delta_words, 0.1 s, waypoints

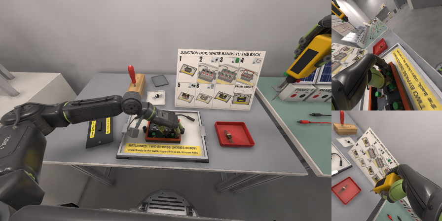R 404 149 328, 0 100 0, -28 0 96, 36, tips 16 21 124, 21 72 126, 3 72 125, -13 67 121, -28 67 109. L 25 452 262, 19 98 0, -98 19 5, 15, tips 15 -32 124, 24 -61 125, 6 -62 125, -10 -40 66, -21 -39 59. Base. Head 4 48. Camera 480, 0 75 66, 100 0 0

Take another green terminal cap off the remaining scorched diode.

R left 1 up 1 tipaway 0 close 15t501534488i500481494m501489497r501496499l500500500 L right 0 tipaway 0 close 10t500495500i500505500m500505500r500500499l501500500 B500500500 E501500
